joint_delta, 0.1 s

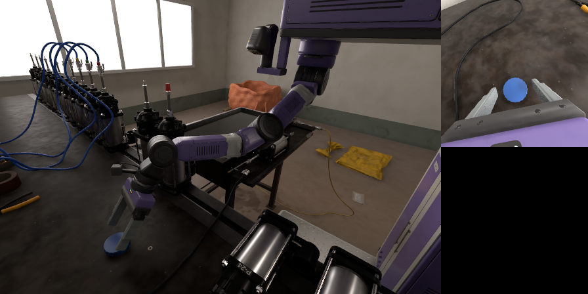R joints -93 65 52 42 -36 -60 -17, 490 816 48, 13 56 -82, 97 -23 0, 89. Torso joints 326. Camera 32 948 527, 56 -70 -45, -77 -64 4

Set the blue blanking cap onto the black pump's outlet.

R517496493448498544519495
